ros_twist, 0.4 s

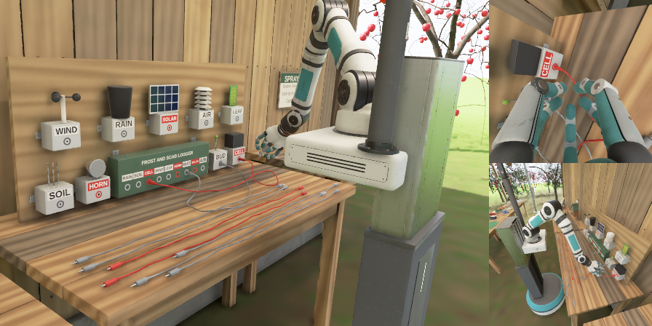R 614 -366 124, 71 -18 -68, -49 57 -66, 30, tips 0 -23 147, 22 -7 147, 14 19 147, -13 18 147, -22 -7 147. Base. Camera -370 1099 514, 58 -78 -25, -79 -60 6

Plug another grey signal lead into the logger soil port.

twist: {linear: {x: -0.113, y: 0.130, z: 0.011}, angular: {x: 0.49, y: 0.52, z: -0.88}}
gripper: {position: 0.030}
thumb: {thumb_x: 0.000, thumb_y: 0.000, thumb_z: 0.000}
index: {index_x: 0.000, index_y: 0.000, index_z: 0.000}
middle: {middle_x: 0.000, middle_y: 0.000, middle_z: 0.000}
ring: {ring_x: 0.000, ring_y: 0.000, ring_z: 0.000}
little: {little_x: 0.000, little_y: 0.000, little_z: 0.000}
cmd_vel: {linear: {x: 0.000, y: 0.000}, angular: {z: 0.000}}
